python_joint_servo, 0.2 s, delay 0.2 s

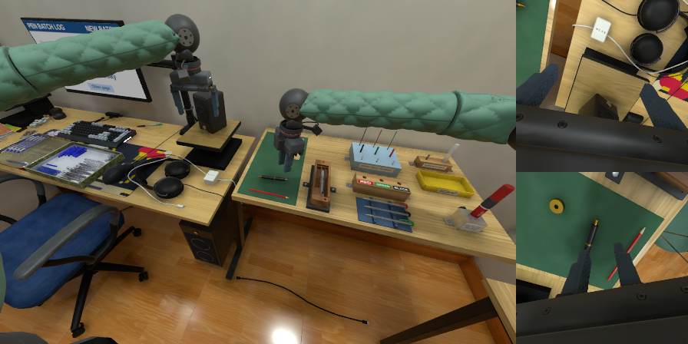R joints 94 33 -95 113 94 -83 -39, 670 -12 88, -3 5 -100, -87 -48 0, 32. L joints 102 55 -89 108 100 -98 54, 733 286 235, 0 0 -100, 0 100 0, 110. Torso joints 556. Camera 146 12 520, 74 9 -67, 13 -99 0
right.servo_j([1.648, 0.581, -1.664, 1.978, 1.641, -1.448, -0.687])
right.gripper.move(0.032)
left.servo_j([1.783, 0.958, -1.558, 1.892, 1.740, -1.705, 0.947])
left.gripper.move(0.110)
torso.move(0.556)

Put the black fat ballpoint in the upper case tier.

right.servo_j([1.635, 0.451, -1.701, 1.893, 1.582, -1.441, -0.179])
left.servo_j([1.781, 0.958, -1.559, 1.895, 1.737, -1.702, 0.949])
torso.move(0.559)
